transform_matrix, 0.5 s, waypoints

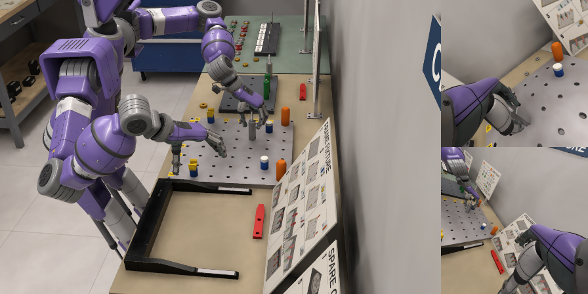R 388 -383 244, 14 10 -98, 81 56 17, 96, tips 15 -12 123, 21 106 124, 4 106 125, -13 107 122. L 472 92 64, 0 0 -100, -100 6 0, 31, tips 15 -24 125, 23 -70 126, 6 -70 125, -10 -40 66. Base. Camera 626 -1335 924, -15 82 -55, 99 15 -6
right matrix: -0.570 0.809 0.142 0.388 0.821 0.562 0.098 -0.383 -0.001 0.173 -0.985 0.244; gripper: 0.096; thumb: 0.015 -0.012 0.123; index: 0.021 0.106 0.124; middle: 0.004 0.106 0.125; ring: -0.013 0.107 0.122
left matrix: -0.065 -0.998 -0.004 0.472 -0.998 0.065 -0.005 0.092 0.005 0.004 -1.000 0.064; gripper: 0.031; thumb: 0.015 -0.024 0.125; index: 0.023 -0.070 0.126; middle: 0.006 -0.070 0.125; ring: -0.010 -0.040 0.066
base: 0.000 0.000 0.000

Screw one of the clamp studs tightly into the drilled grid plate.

right matrix: -0.570 0.809 0.142 0.388 0.821 0.562 0.099 -0.383 0.000 0.173 -0.985 0.243
left matrix: 0.847 -0.532 0.000 0.473 -0.532 -0.847 0.002 0.091 -0.001 -0.002 -1.000 0.063
